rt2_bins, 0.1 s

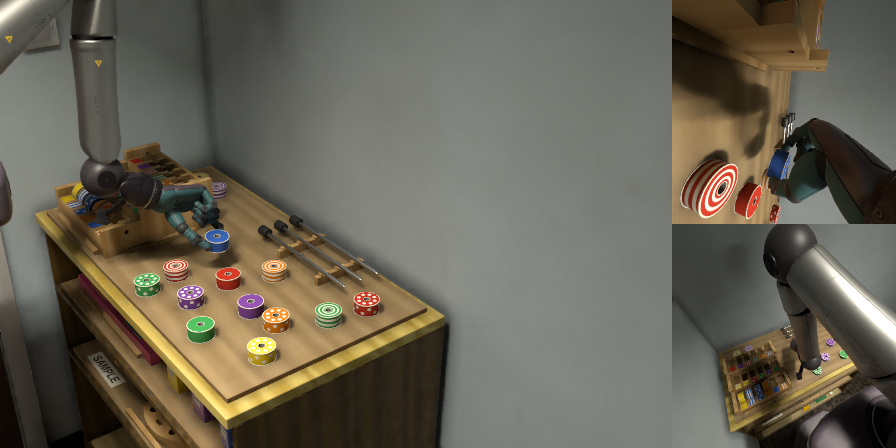R 496 -44 71, 36 -66 -65, 87 49 -2, 26, tips 15 18 124, 15 74 125, 7 43 69, -10 40 61, -21 40 55. Base. Camera -114 -1224 784, 54 70 -46, 79 -61 0

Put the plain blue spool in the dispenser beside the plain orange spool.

0 120 143 134 142 129 125 225 127 128 128 128 128 128 128 128 126 128 129 126 128 128 127 128 128 128
